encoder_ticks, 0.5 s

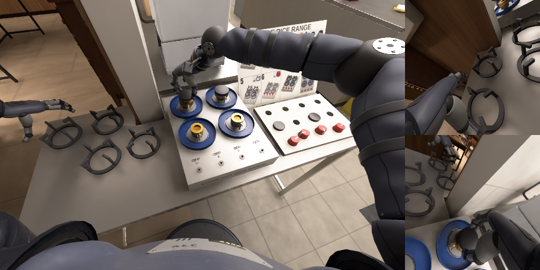R joints 98 9 -101 75 99 -46 2, 581 113 139, 0 0 -100, 45 89 0, 49, tips 16 13 125, 24 77 126, 6 77 126, -10 43 56, -22 41 51. L joints 68 96 -82 82 125 -51 -55, 434 588 69, 0 -1 -100, -89 45 -1, 96, tips 15 35 107, 21 -129 108, 4 -129 109, -12 -130 106, -31 -124 84. Torso joints 644. Base. Camera 123 8 525, 58 5 -82, 9 -100 0
3166,2151,902,2900,3174,1521,2073,49,16,13,125,24,77,126,6,77,126,-10,43,56,-22,41,51,2825,3137,1117,2980,3469,1463,1428,96,15,35,107,21,-129,108,4,-129,109,-12,-130,106,-31,-124,84,644,0,0,2048

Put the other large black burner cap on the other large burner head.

3162,2150,900,2903,3166,1530,2071,34,17,35,121,23,67,124,6,66,123,-10,43,55,-21,41,51,2825,3138,1117,2980,3469,1463,1428,96,15,35,107,21,-129,108,4,-129,109,-13,-130,105,-31,-124,84,644,0,0,2048
